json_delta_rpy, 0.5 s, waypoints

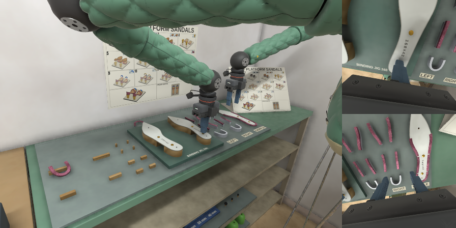R 570 -324 131, 0 1 -100, -19 -98 -1, 58. L 555 -39 75, 0 0 -100, -20 -98 0, 0. Camera 172 621 441, 61 -70 -37, -74 -67 4

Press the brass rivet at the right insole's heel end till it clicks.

{"right": {"position": {"x": 0.0, "y": -0.3, "z": -0.1}, "rotation": {"roll": 0.0, "pitch": 0.1, "yaw": 0.0}}, "left": {"position": {"x": 0.0, "y": 0.5, "z": -12.1}}}
